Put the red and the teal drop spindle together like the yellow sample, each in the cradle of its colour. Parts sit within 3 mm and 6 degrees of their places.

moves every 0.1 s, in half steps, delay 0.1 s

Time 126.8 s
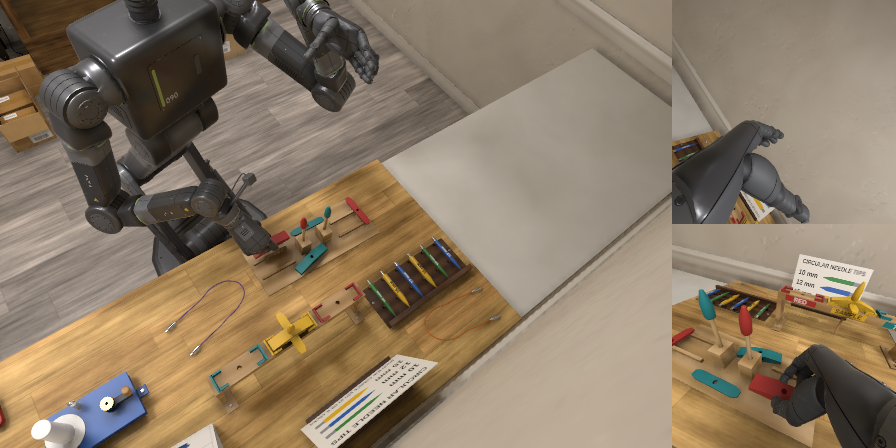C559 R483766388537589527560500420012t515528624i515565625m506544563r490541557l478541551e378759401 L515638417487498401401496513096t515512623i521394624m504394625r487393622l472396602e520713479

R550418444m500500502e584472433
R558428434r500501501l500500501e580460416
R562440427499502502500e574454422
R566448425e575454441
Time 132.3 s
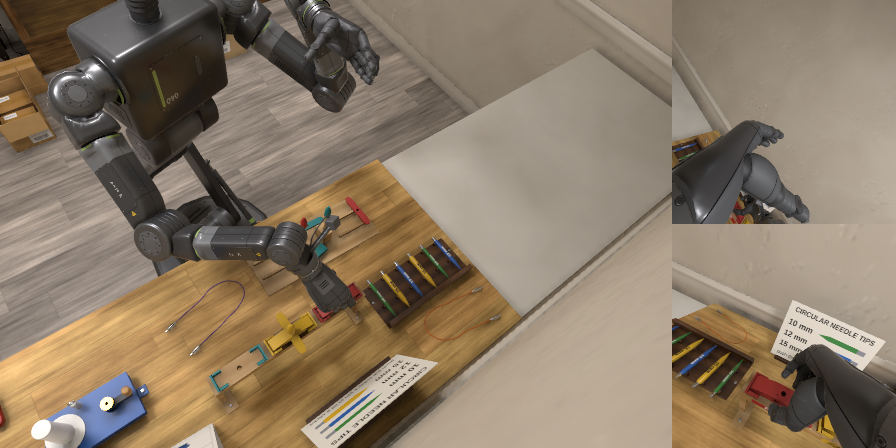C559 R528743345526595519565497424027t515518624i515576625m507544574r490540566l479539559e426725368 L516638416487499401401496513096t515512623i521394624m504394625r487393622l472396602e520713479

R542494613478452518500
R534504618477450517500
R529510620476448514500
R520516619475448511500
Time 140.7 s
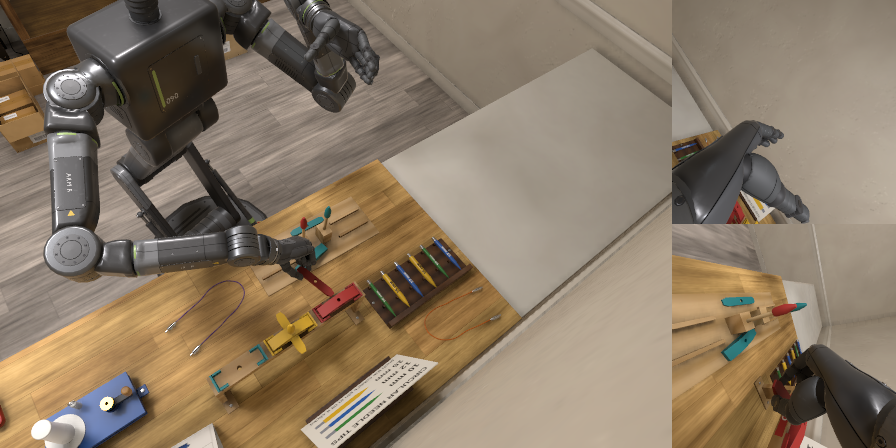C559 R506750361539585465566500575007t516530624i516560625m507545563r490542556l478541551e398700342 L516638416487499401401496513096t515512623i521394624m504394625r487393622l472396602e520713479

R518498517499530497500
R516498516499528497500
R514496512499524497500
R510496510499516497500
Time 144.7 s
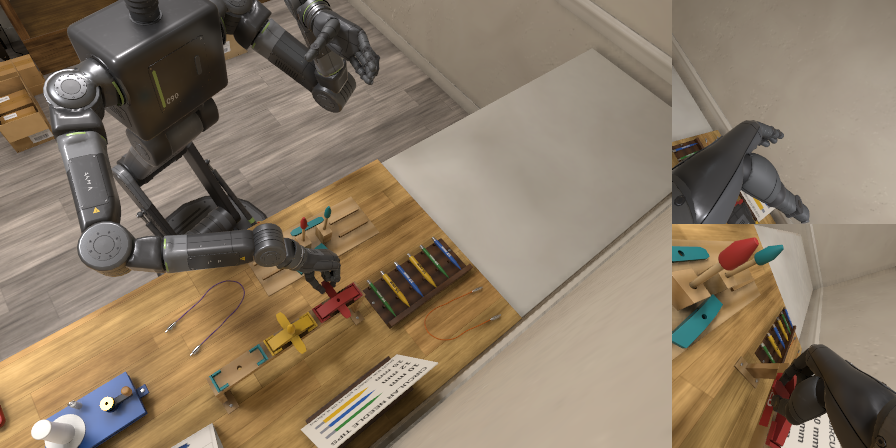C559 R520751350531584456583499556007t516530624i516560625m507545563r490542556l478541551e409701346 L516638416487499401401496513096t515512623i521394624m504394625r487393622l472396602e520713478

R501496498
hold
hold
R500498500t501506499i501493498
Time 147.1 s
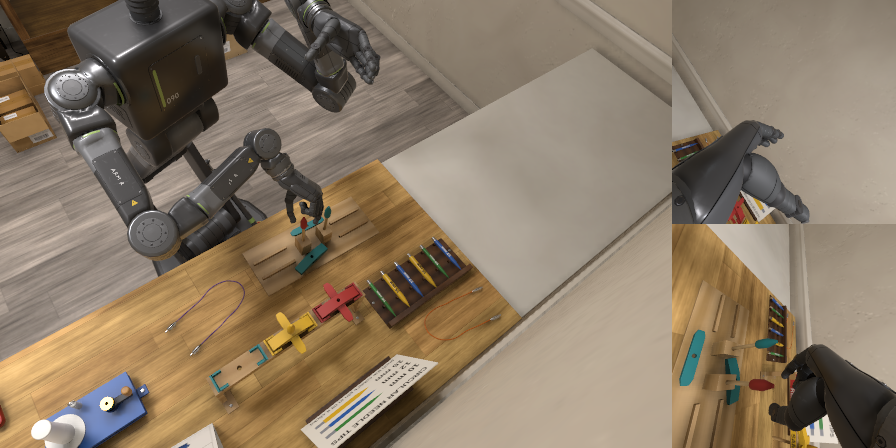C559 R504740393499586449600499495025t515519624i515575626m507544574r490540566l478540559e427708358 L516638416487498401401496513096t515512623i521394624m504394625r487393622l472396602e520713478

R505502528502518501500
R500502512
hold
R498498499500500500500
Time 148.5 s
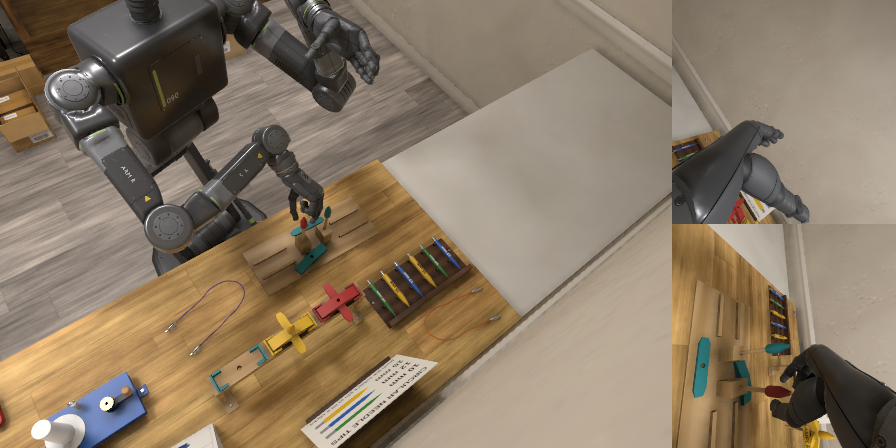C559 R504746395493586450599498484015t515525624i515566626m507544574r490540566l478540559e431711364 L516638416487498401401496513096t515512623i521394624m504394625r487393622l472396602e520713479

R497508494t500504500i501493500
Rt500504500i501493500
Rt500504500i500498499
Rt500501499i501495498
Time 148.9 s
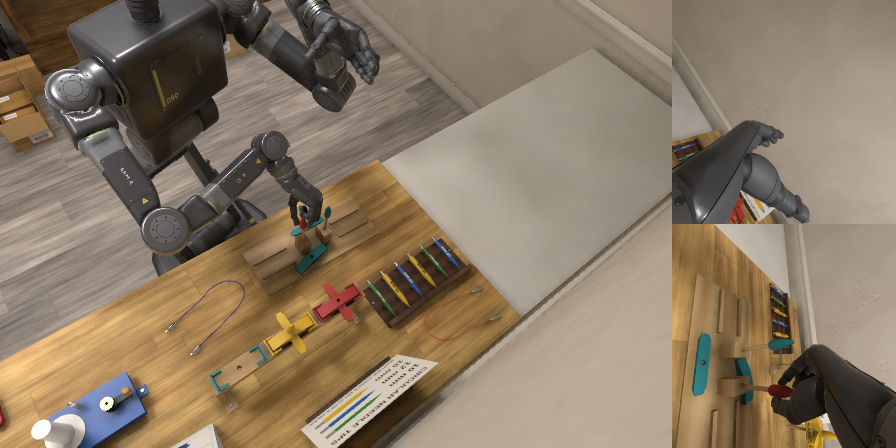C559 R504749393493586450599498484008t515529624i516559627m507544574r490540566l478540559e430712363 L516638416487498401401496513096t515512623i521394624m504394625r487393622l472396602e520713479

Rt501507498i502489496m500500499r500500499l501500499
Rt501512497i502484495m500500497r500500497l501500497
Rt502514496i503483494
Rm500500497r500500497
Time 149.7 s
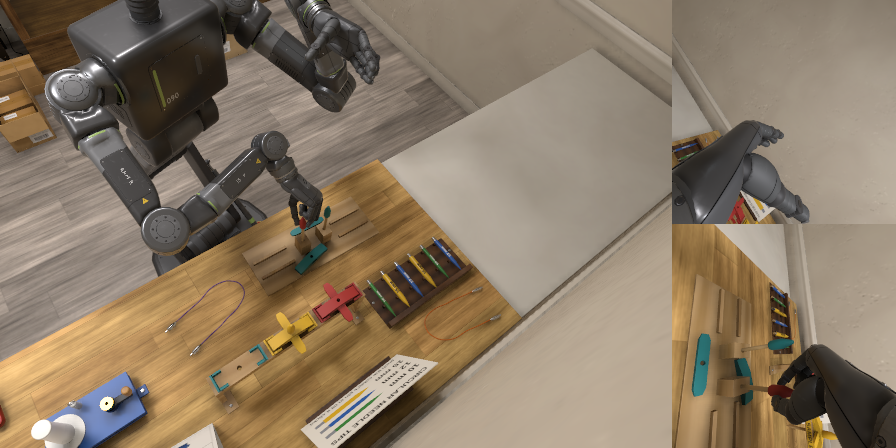C559 R504748394493586450599498484006t515530624i517557626m507544569r490540561l479540555e430712363 L516638416487498401401496513096t515512623i521394624m504394625r487393622l472396602e520713479

R496426500e516464495
R500422491500502500500m500500497r500501498l500500498e516456493
R513422468500506500500
R527426444500508500500
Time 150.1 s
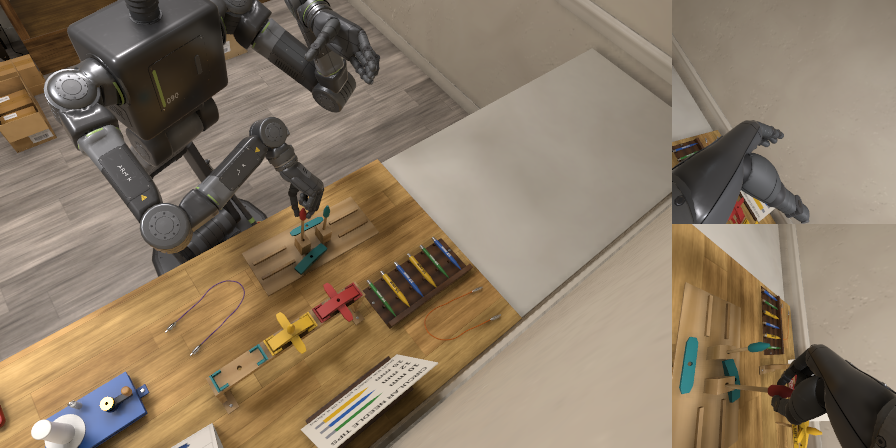C559 R504735393493586450599498484006t515530624i517557626m507544565r490541558l479541553e432706362 L516638416487498401401496513096t515512623i521394624m504394625r487393622l472396602e520713479

R535432426502510501500t502514496m500501498r500501499l500501499
R537438418502512501500
R538444413499512502500
R537448411500512500500i502485495r499501499
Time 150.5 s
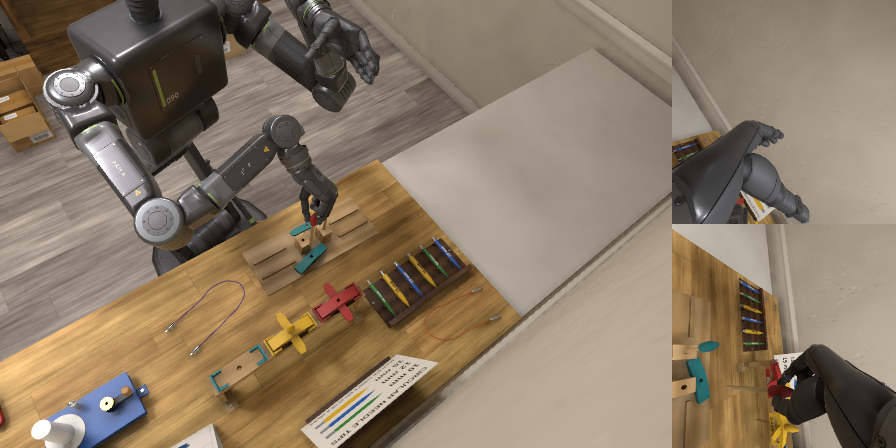C559 R512720377488587452597499475006t515530624i517557626m507545563r490542557l478542551e434695359 L516638416487498401401496513096t515512623i521394624m504394625r487393622l472396602e519713479

R538454409500514500500
R536462408500514500500e509464500
R536470408498512499500e510468503
R534478411498512499500e514472508
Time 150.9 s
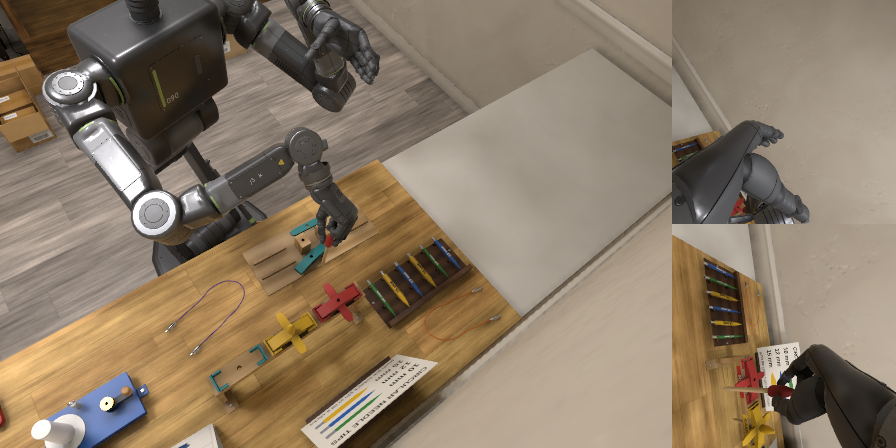C559 R519712360483587453594501467006t515530624i517557626m507545562r490543556l478542551e435689359 L516638416487498401401496513096t515512623i521394624m504394625r487393622l472396602e520713479

R526488425498512499500
R518496444498508499500
R510506466498504499500t503514496i501485494
R503512486
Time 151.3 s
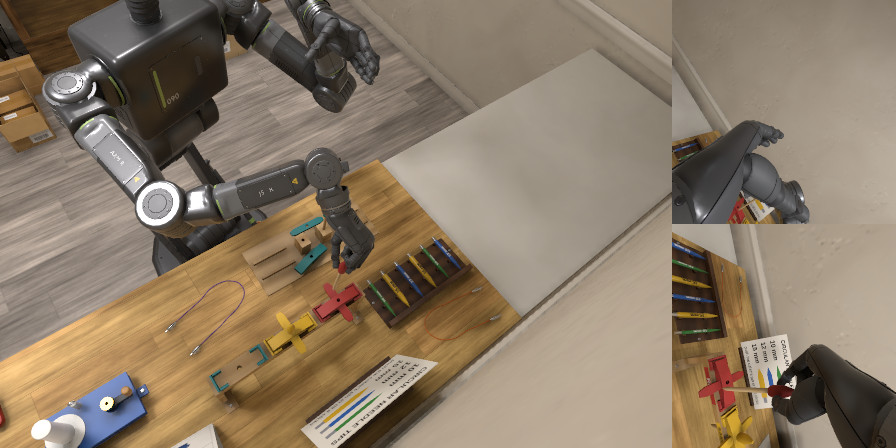C559 R526709343479587455591501459006t515530624i517557626m507545562r490543556l478542551e438685361 L516638416487498401401496513096t515512623i521394624m504394625r487393622l472396602e520712478

hold
hold
hold
hold
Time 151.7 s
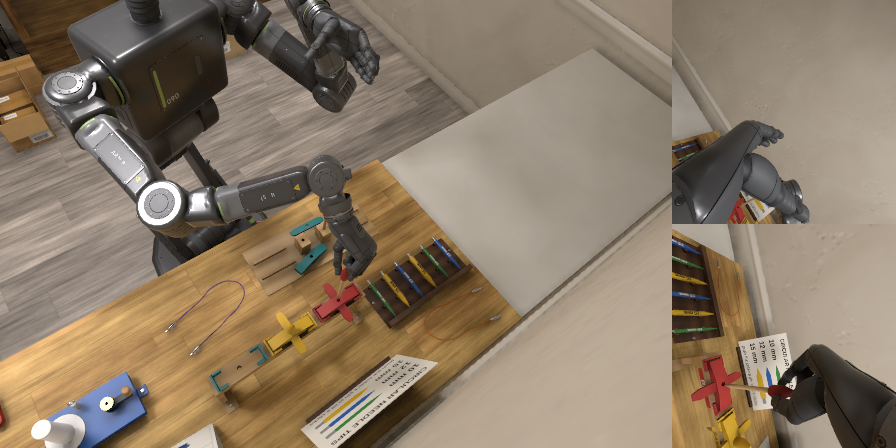C559 R526711342479586454591500459006t516530624i516557626m507545562r490543556l478542551e438685361 L516638416487498401401496513096t515512623i521394624m504394625r487393622l472396602e520712478

hold
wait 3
R502502497502502501500
R504504493504502500500
R502508497504500500500
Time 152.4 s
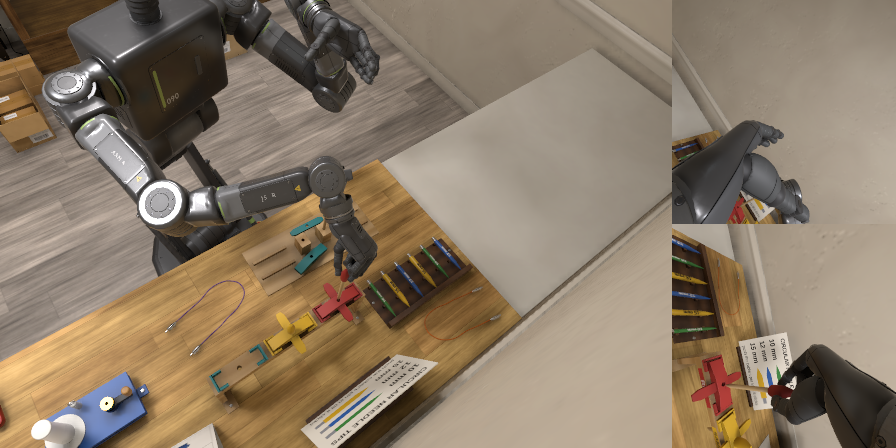C559 R527712342478587455591501458006t516530624i516557626m507545562r490543556l478542551e438686361 L516638416487498401401496513096t515512623i521394624m504394625r487393622l472396602e520713478

R498512499
R497518501
R498518499
hold
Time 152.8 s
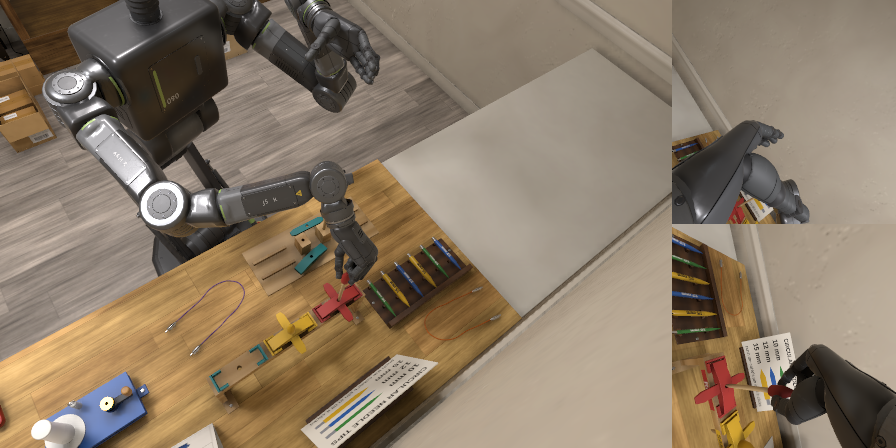C559 R527715341479587456591502459006t516530624i516557626m507545562r490543556l478542551e439687362 L516638416487498401401496513096t515512623i521394624m504394625r487393622l472396602e520713478

R497502501
hold
hold
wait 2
R497520501
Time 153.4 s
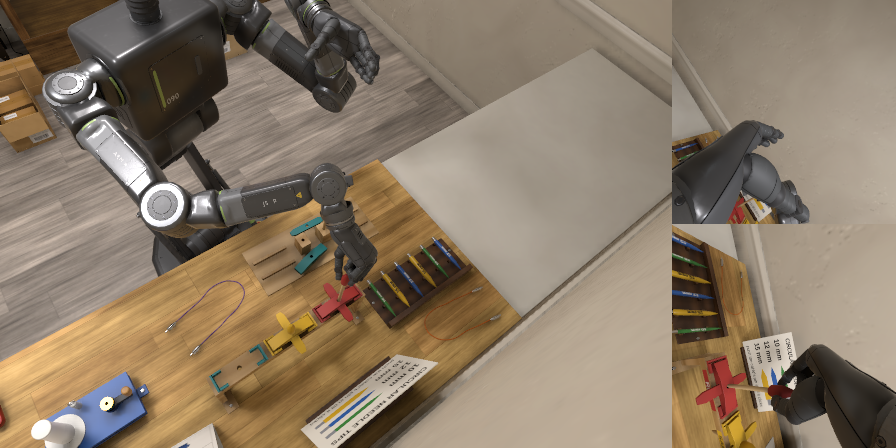C559 R527716341479587456591502459006t516530624i516557626m507545562r490543556l478542551e439688362 L516638416487498401401496513096t515512623i521394624m504394625r487393622l472396602e520713478

R497544501
R497564501
R497568501
R497570501
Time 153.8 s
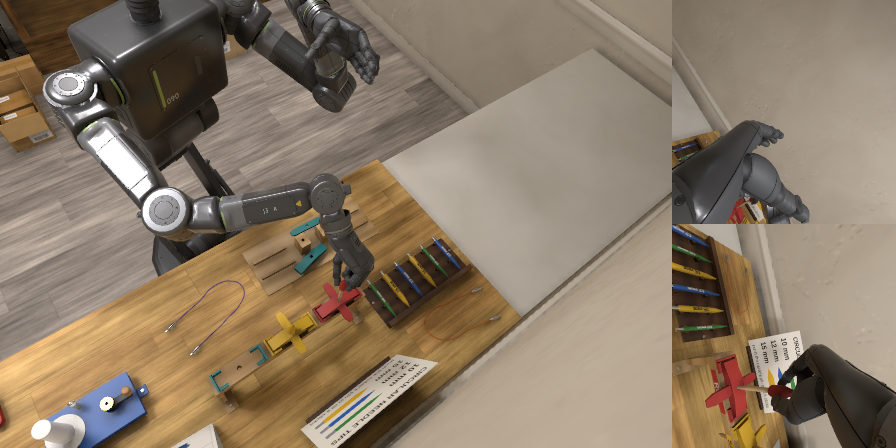C559 R527728341478587456591502459006t516530624i516557626m507545562r490543556l478542551e438694362 L516638416487498401401496513096t515512623i521394624m504394625r487393622l472396602e520713478

R497568501e495528504
R497554501
R497540501
R497530501
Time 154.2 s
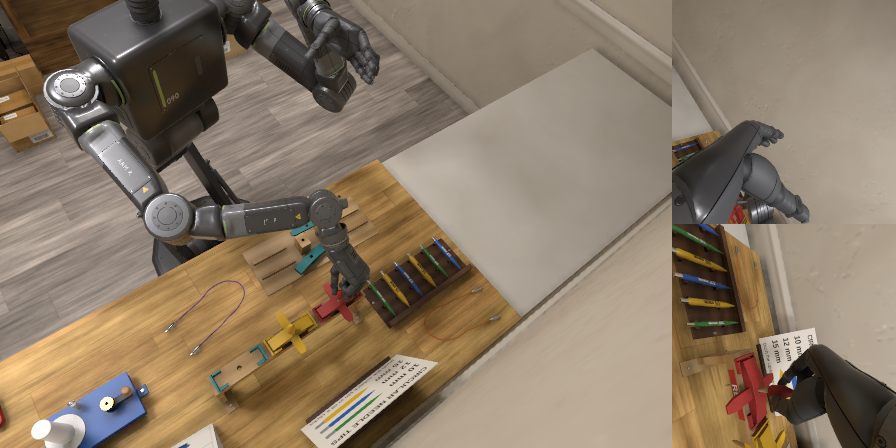C559 R527739341478587456591502459006t516530624i516557626m507545562r490543556l478542551e437698363 L516638416487498401401496513096t515512623i521394624m504394625r487393622l472396602e520712478

R497520501
R497510501
hold
hold
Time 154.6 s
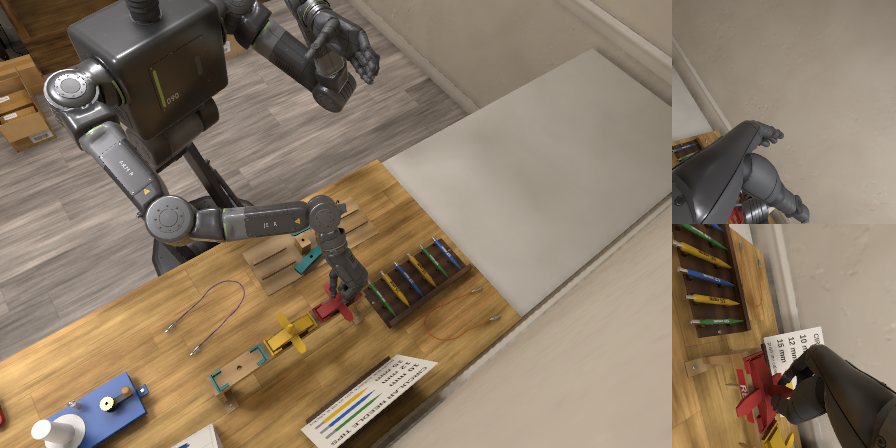C559 R527743341478587456591502459006t516530624i516557626m507545562r490543556l478542551e436701363 L516638416487498401401496513096t515512623i521394624m504394625r487393622l472396602e520713478

hold
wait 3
R498496499t501514496
hold
R497496501
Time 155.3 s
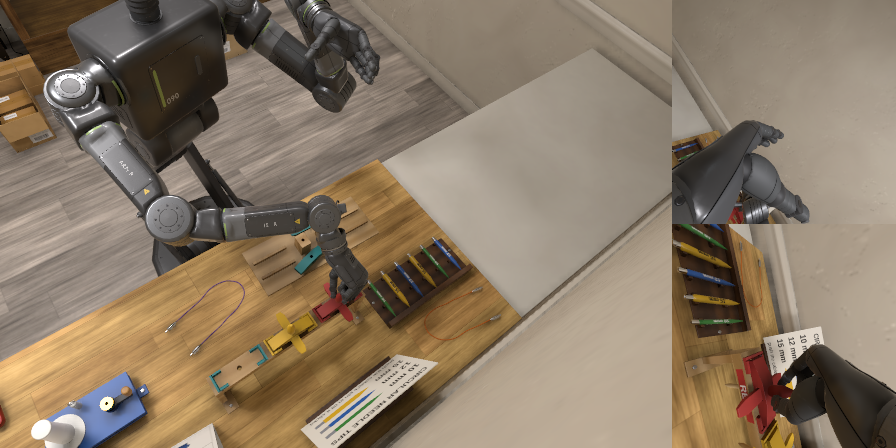C559 R527743341478587456591502459006t516530624i516557626m507545562r490543556l478542551e436701363 L516638416487498401401496513096t515512623i521394624m504394625r487393622l472396602e520713478

hold
hold
Rt501512497i502488496
R497500501t500505499i501495499
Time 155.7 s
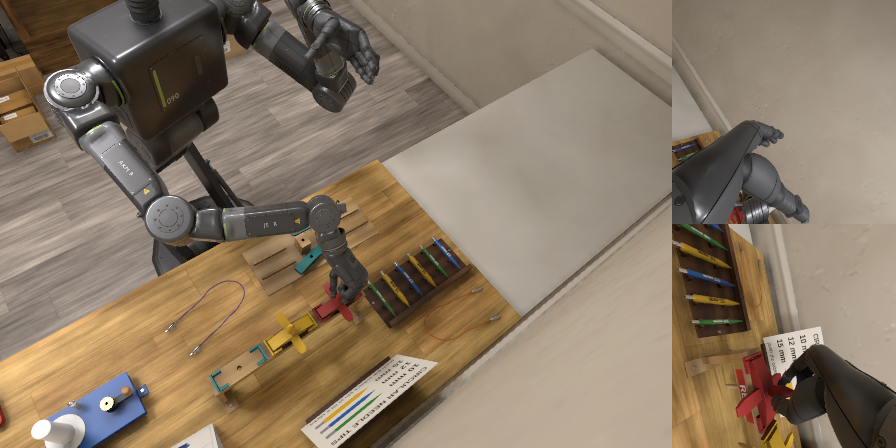C559 R527743341479587456591502459006t515530624i516557626m507545562r490543556l478542551e436701363 L516638416487498401401496513096t515512623i521394624m504394625r487393622l472396602e520713478

Rt500499500i500501500
Rt500499500
Rt500498500i499501500
Rt500498500i499502500
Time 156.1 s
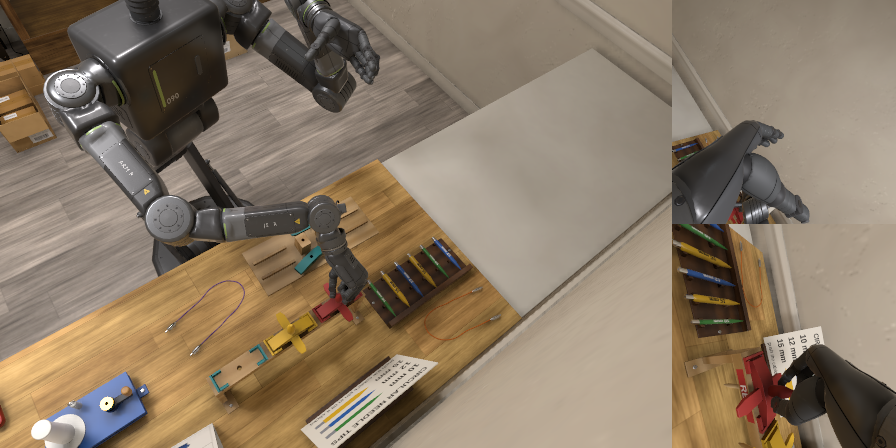C559 R527743341479587456591502459009t515528624i516559626m507545562r490543556l478542551e436701363 L516638416487498401401496513096t515512623i521394624m504394625r487393622l472396602e520713478

Rt500496500i499505500m500500501r500500501
Rt500499500i499507499m500500502r500498503l500500502
R501484507t500496500i499507499m500499507r500498506l500499504
R506464515t500492500i500510500m500499504r500500504l501497504
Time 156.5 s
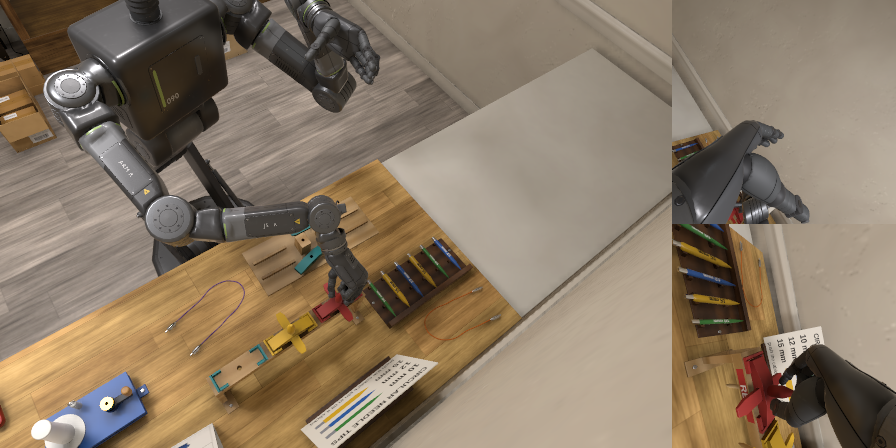C559 R527743341478587456591502459015t515525624i515564626m507545564r490541558l478542552e436701363 L516638416487498401401496513096t515512623i521394624m504394625r487393622l472396602e520713478

R504454521505502498500t500486500i500513500m499499507r500500503l501498505
R500462525513504494500t500490500m499500505r500500502l500500503
R484486537527510485500t500496500m500500505r500500502l500500503
R463514553540514479500t500501500m500500503r500500502
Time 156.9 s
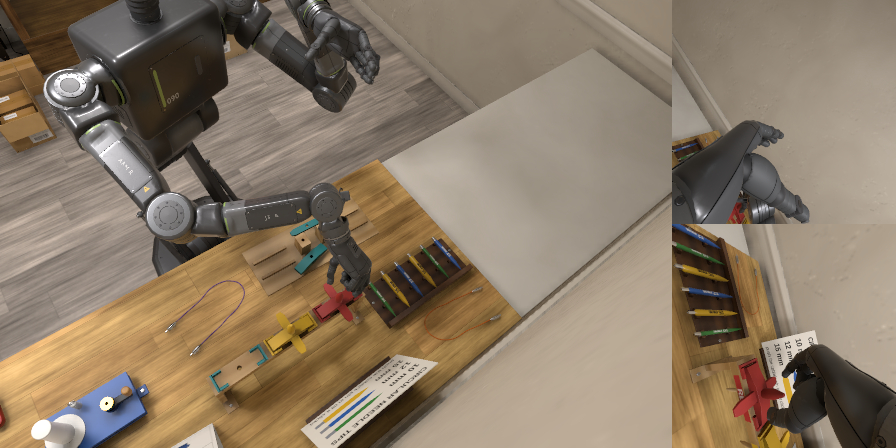C559 R528736346481591462590501457033t515513624i515578625m506544572r490541563l478540557e437698363 L516638417487498401401496513096t515512623i521394624m504394625r487393622l472396602e520713478

R447542562547518474500r500500502
R440556565546518471500r500500502l501500501e421574473
R436570567547518469500e408582480
R437578566546516468500r500499501e401586492
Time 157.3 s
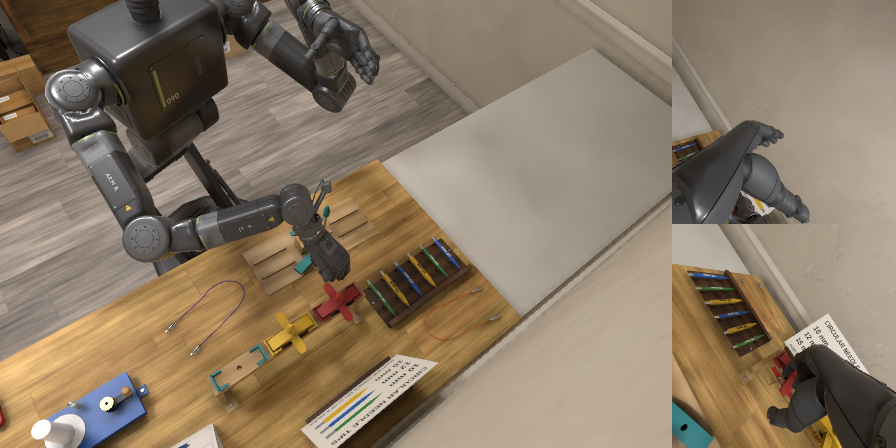C559 R518746360497600495585500447032t515514624i515578625m506543574r490541565l479539559e425710358 L516638416487498401401496514096t515512623i521394624m504394625r487393622l472396602e520713478

R440582558543516469500
R446582550540516470500
R457574540535514471500
R467564530527512476500
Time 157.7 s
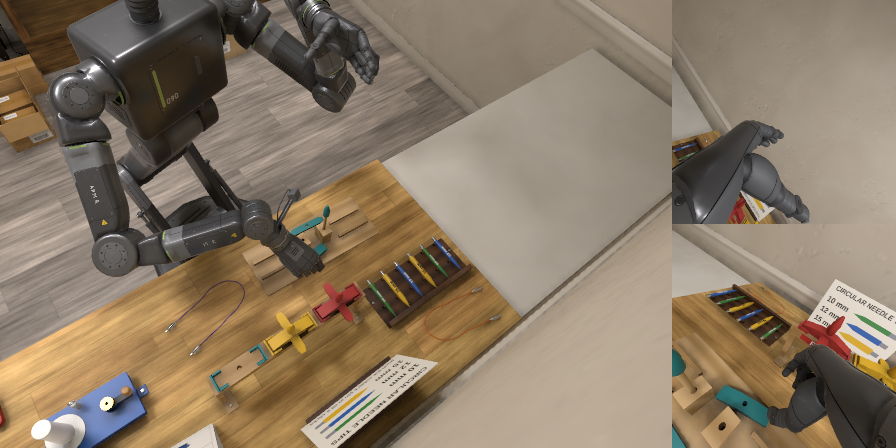C559 R507763373520595525578500437032t515514624i515578625m506543574r490540566l479539559e404728358 L516638416487498401401496514096t515512623i521394624m504394625r487393622l472396602e520713478

R479546520520508481500
R490530513514506487500
R497516505508502493500
R501506503
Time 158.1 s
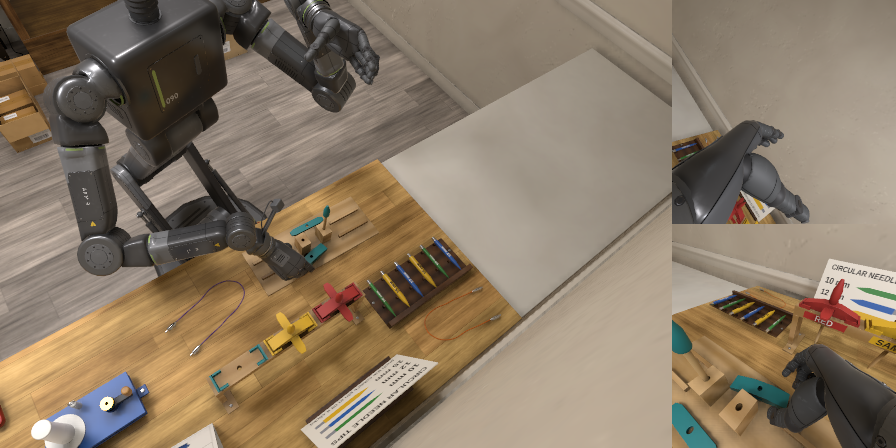C559 R504771377532588536574500433032t515514624i515578625m506543574r490540566l479539559e392736362 L516638416487499401401496513096t515512623i521394624m504394625r487393622l472396602e520713478

R499500502500500500500
hold
hold
hold
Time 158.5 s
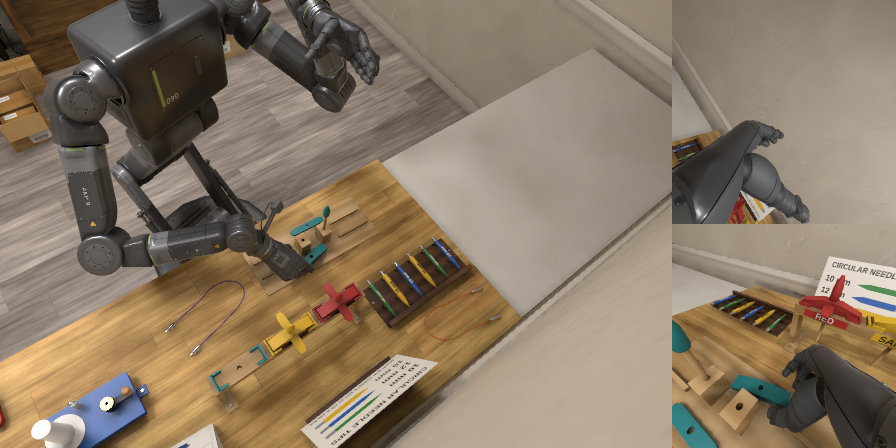C559 R504772377533587536574500433032t515514624i515578625m506543574r490540566l479539559e391737363 L516638416487499401401496513096t515512623i521394624m504394625r487393622l472396602e520713478

hold
R500498500
R502498501
R501498503
hold
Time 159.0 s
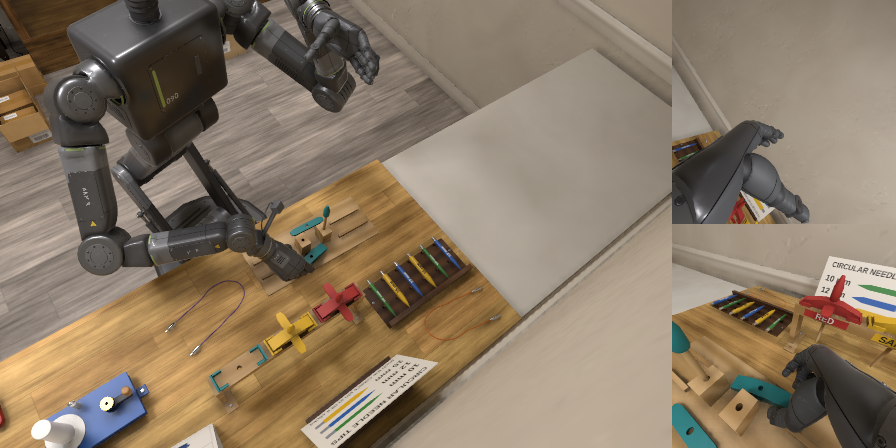C559 R504772377533587536574500433032t515514624i515578625m506543574r490540566l479539559e392737363 L516638416487499401401496513096t515512623i521394624m504394625r487393622l472396602e520713478

hold
R502510504t500504500i500496500
R505524507498498499500t500505500i500495500
R505528507t500505500i500495500
R503524506t500505500i500495500
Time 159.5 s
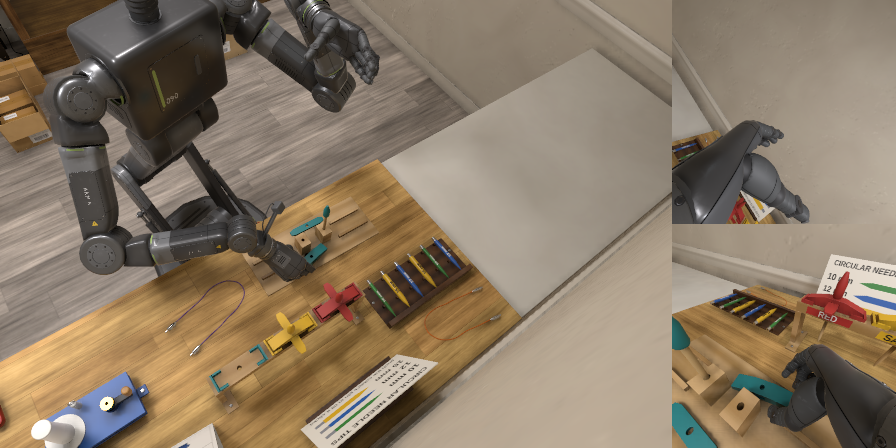C559 R505776378532587536575500434026t515518625i515575625m506543574r490540566l479539559e392738364 L516638416487498401401496513096t515512623i521394624m504394625r487393622l472396602e520713478

R503516506t500504500i500495500
R503512506t500504500i500495500
R502506504t500504500i500494500
Rt500505500i500494500
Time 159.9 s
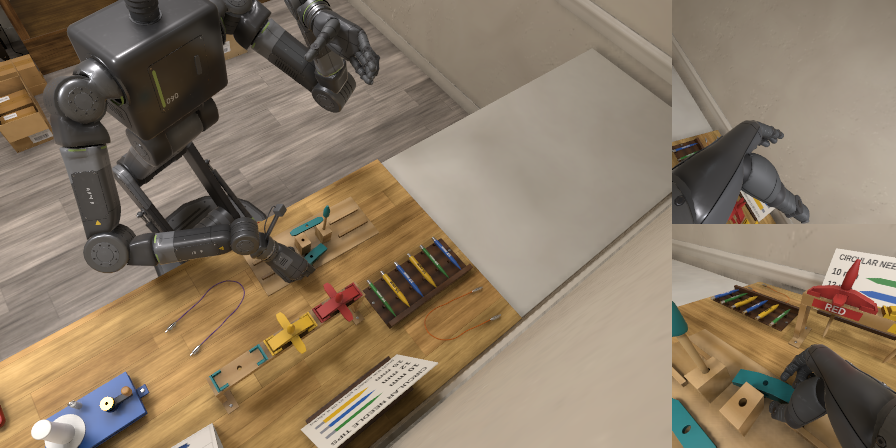C559 R506779379533587536575500434019t515522625i515570626m506543574r490540566l479539559e393739366 L516638416487499401401496513096t515512623i521394624m504394625r487393622l472396602e520713478

Rt500505500i500494500
Rt500505500i500494500
Rt500502499i500497499
R497498501t500508498i501492497m500500498r500500499l500500499
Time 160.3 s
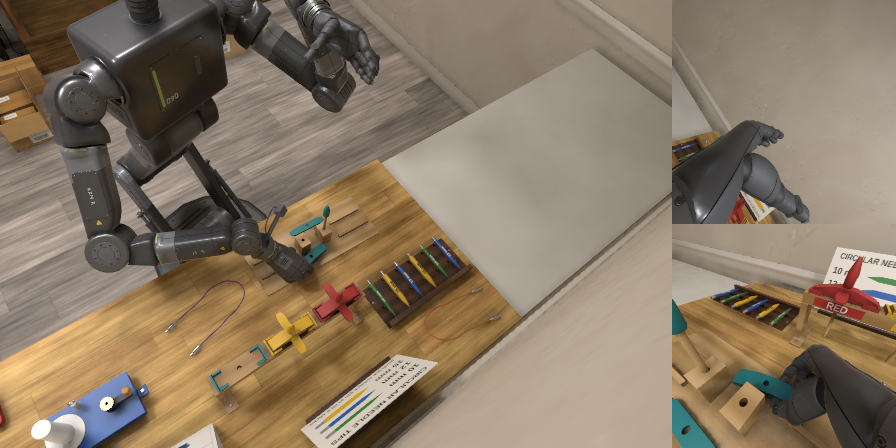C559 R506779379533587536575499434013t515526625i515565626m506543574r490540566l479539559e393740366 L516638416487498401401496513096t515512623i521394624m504394625r487393622l472396602e520713478

Rt501513496i502487495m500500497r500500497l500500497
Rt501515496i502486496m500500497
Rt501515496m500500497r500500497l501500497
R498486499m500500497r500500497l501501498
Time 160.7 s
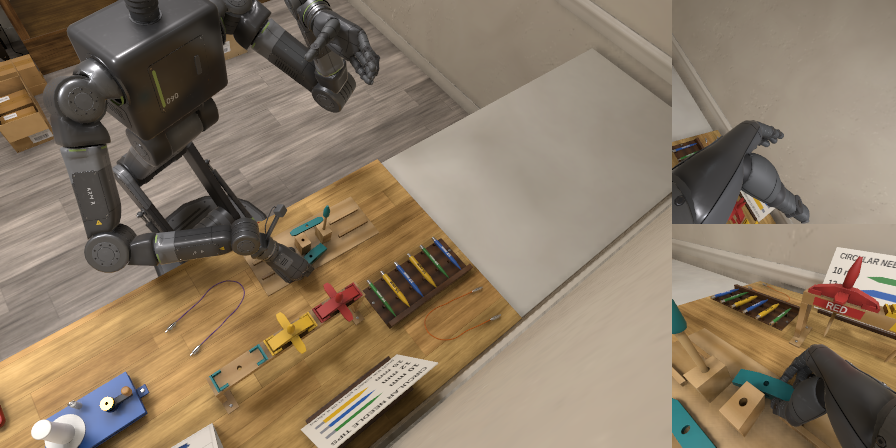C559 R506780379533587536575499434011t515527624i515563625m506544572r490540563l479539557e393740366 L516638416487499401401496513096t515512623i521394624m504394625r487393622l472396602e520713478

R498464496500504500500m500500497l501501498e501486487
R495440481500506500500m500500497r500500497l500500498
R489424459500508500500
R482416439500508500500m500500497r500501497l500500498
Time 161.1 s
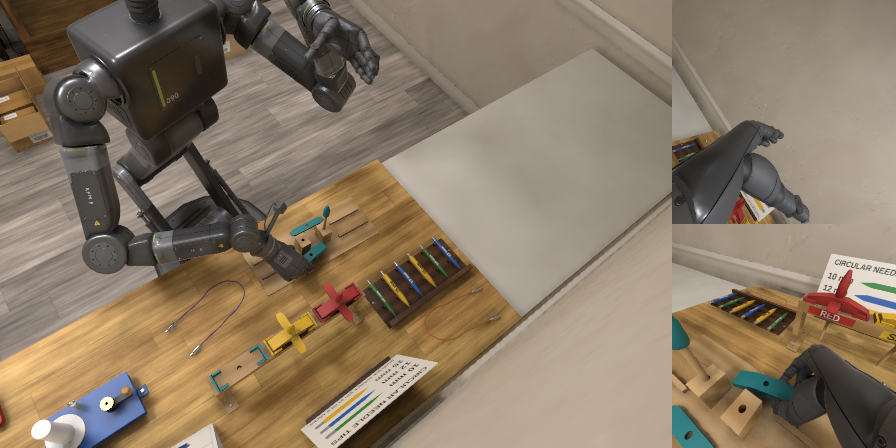C559 R506773377534587535573499432011t515527624i515563625m506544568r490540560l479540554e393737363 L516638416487498401401496513096t515512623i521394624m504394625r487393622l472396602e520713479

R476414429500508500500
R469418420500506500500m500500497r500501498l500501498
R464426418502506501500
R461432416502506501500
